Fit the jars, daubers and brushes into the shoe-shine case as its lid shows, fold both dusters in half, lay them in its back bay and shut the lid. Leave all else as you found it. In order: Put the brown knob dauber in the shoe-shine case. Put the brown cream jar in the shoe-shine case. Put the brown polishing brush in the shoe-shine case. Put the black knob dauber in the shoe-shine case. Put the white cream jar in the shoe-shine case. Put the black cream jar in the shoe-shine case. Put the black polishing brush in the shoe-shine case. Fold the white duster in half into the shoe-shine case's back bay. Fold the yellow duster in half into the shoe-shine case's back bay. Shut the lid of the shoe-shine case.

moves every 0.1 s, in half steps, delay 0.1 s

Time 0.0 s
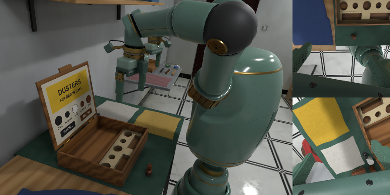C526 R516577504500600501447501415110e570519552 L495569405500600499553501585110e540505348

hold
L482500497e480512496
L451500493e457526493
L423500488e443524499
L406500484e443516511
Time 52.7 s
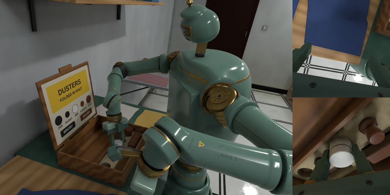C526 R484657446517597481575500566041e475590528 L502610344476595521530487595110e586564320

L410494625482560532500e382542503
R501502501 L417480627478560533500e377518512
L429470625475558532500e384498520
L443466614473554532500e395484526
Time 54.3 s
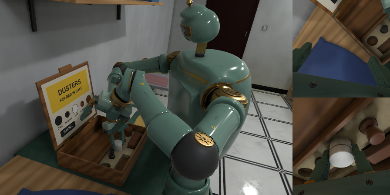C526 R484657446517597481575500566041e475590528 L469600402448584517585548521110e532564330

R503500500
R501494499
R500490500 L500498503500500500476
R500466500 L486486526498504504500
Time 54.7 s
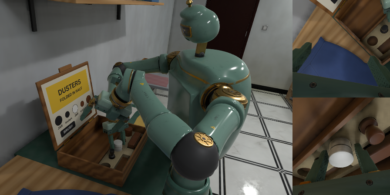C526 R484656446517597481575500566051e475590528 L469600402448584517585548521110e532564330

R501440507 L468472555495510507500
R500442543504500502500 L454462575492514509500
R500462585505500503500 L449458585492516509500
R502480608504500504500 L448454592491516511500
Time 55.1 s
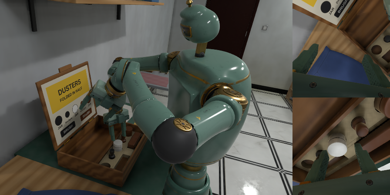C526 R484646452516597482575500566051e475584532 L461594414446582518584553513086e522561338

R500492615507500505515 L446454593492516512500
R500498615507500505500 L446454590492516512500
R501500616507498505500e551472597 L445454589492516512500
R501500616507498505500e558472590 L446452590491516514500
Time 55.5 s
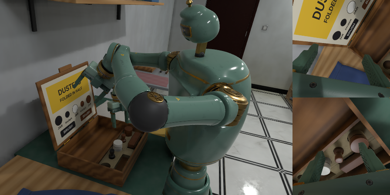C526 R484644479511598486575501566066e485578558 L447584435442579519580560497086e506554359

R499500616507500505500e568476589 L446452593491516514500
R491500617507500505500e574478581 L445452592491516514500
R479500612507500505500 L445454589491516514500
R460500602510500505500 L453460579492514512500
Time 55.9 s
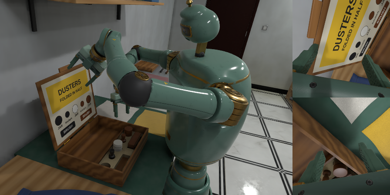C526 R482644501508599489575501566066e496574572 L436575452438576520575565485086e500550375

R438500593510500505500 L462466566494512511500
R416500574508500506500 L475478538
R400500556508500506500 L491490514500502503500
R391498540508500506500
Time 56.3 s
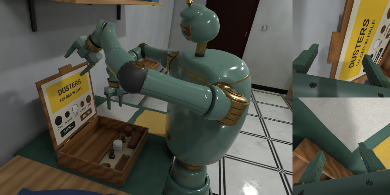C526 R465644520504600495575500566066e504571579 L429569464436574521570568477086e498548391

R390498533507500507500
R402498525507500507500
R417498520505500506500e465492470
R448500511
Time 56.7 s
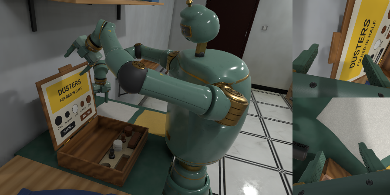C526 R446644525501600499575500566066e498571574 L429569464435573521570568477086e498548391

R480500504
R499500501
hold
hold
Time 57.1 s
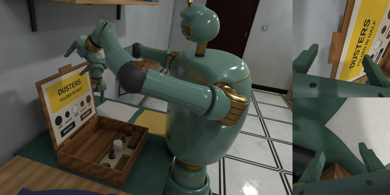C526 R442644526500600500575500566066e495570572 L429569464435573521570568477086e498548391

hold
L487518498
L472536498
L466542501
L469538501
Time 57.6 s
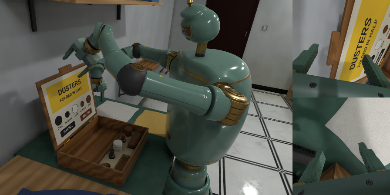C526 R442644526500600500575500566066e495570572 L426573463435573521570568477086e497551392

L473532505
L480528507500500500478
L503512500499500499500
L529496490499500496480
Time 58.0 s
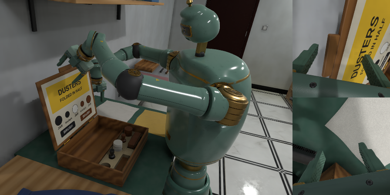C526 R442644526500600500575500566066e495570572 L420581464436574521570568477074e496556395

L546484483498500491500
R499498493 L555486478495500488489
R488500468 L564484478494500487500
R478504436 L571488475495500486500
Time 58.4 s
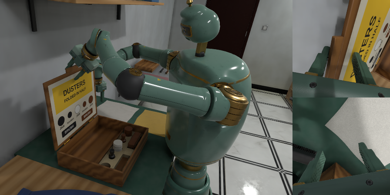C526 R441644526500600500575500566066e495570571 L429579462440577520573563476044e497553390

R470504412 L575494471495500483500
R466504402 L577500469494500481500
R465504397 L580504472493500483500
R464504396 L581508474493500483500
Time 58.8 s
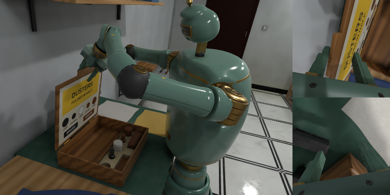C526 R435645509500600500575500566066e485572559 L444578456449584517580554474044e499548382

R464504393 L584518471493500480500
R464504393 L584530468493500480500
R464504396 L583540470494500484500
R464504399 L583550470495500488500
